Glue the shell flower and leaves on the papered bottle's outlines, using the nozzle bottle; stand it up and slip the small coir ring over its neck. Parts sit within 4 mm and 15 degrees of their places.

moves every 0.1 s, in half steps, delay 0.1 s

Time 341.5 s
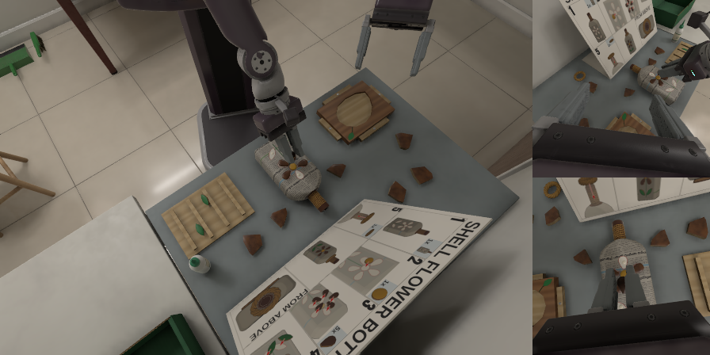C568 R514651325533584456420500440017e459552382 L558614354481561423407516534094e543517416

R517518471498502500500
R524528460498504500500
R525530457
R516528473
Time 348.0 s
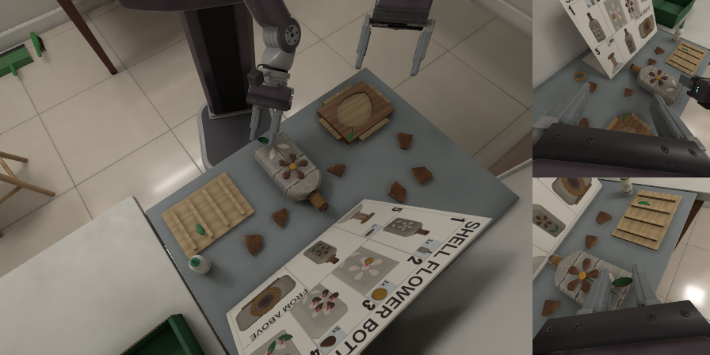C568 R497652338481567428404503528035e468560397 L558614354481561423407516534094e543517416

R550492544485476507500
R536494531490484504500
R519496517496490503500
R507498507498496502500
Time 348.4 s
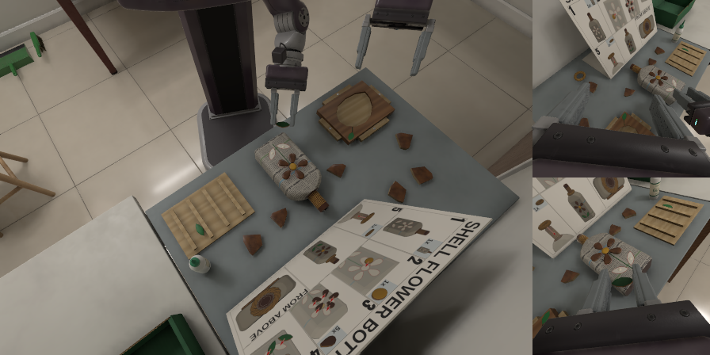C568 R508650347492558419401500511035e472563405 L558614354481561423407516534094e543517416

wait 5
R496498501
hold
hold
hold
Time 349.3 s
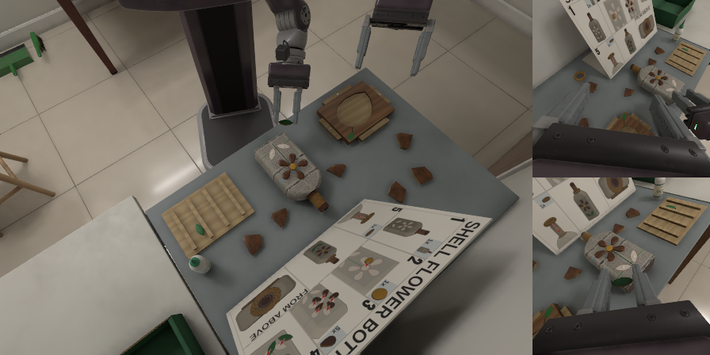C568 R509650348492557418400499509035e472563406 L558614354481561423407516534094e543517416

R495508483500498500500
R494516463
R493524446500498498500
R493528446500496498500
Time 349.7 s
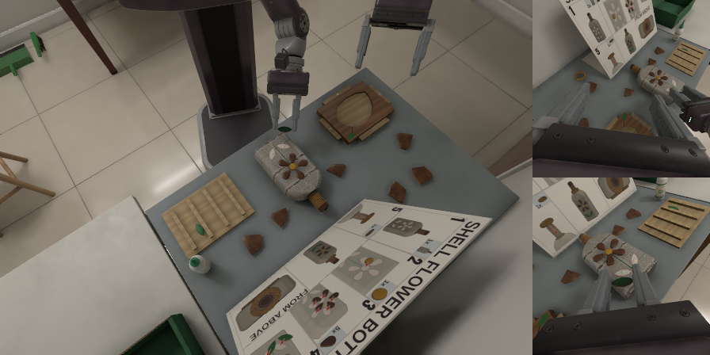C568 R509652343493557418400499508035e472565403 L558614354481560423407516534094e543517416

R492530465
R496524488
R498514500
Re494510503 Le504500499
